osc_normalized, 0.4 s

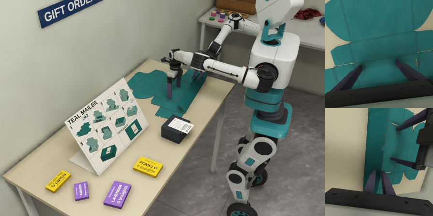R 470 -83 64, 39 -1 -92, 92 -3 39, 20. L 566 38 15, 1 0 -100, -2 -100 0, 128. Base. Camera -17 1540 1135, 32 -72 -62, -91 -41 0

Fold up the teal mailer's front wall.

[0.058, -0.020, -0.075, 0.000, 0.000, 0.000, 0.69, 0.000, 0.000, 0.000, 0.000, 0.000, 0.000, -1.00, 0.000, 0.000, 0.000]
